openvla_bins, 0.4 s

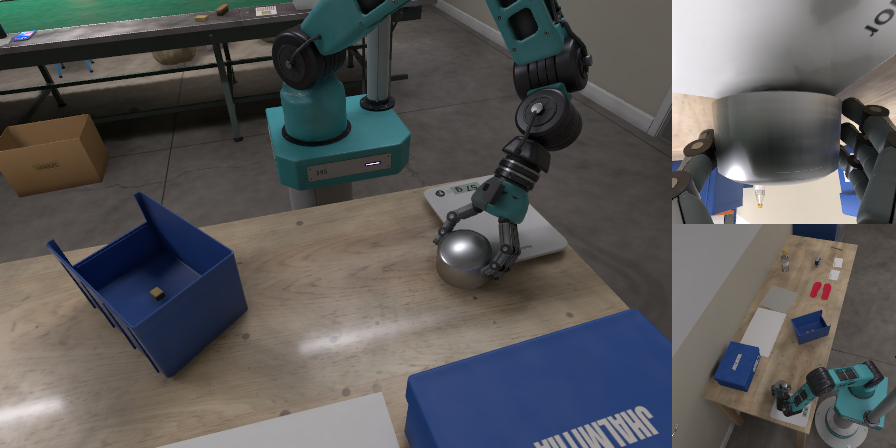R 206 48 629, -44 87 21, 66 47 -59, 83, tips 0 -53 122, 19 45 123, 0 45 123, -19 40 123. Camera 1360, -5 -75 -66

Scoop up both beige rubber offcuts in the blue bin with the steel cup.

126 121 122 128 128 128 155 128 139 128 128 122 128 128 122 128 128 122 128
